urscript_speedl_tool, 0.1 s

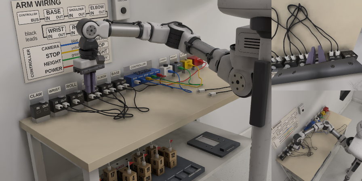R -191 353 1137, -7 100 6, -66 0 -76, 10. Base. Camera 460, -2 31 95, 100 6 0

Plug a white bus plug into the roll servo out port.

speedl(in_tool([0.132, -0.177, 0.004, -0.03, -0.07, -0.49]), a=5)
rq_move(232)
set_base([0.000, 0.000, 0.00])
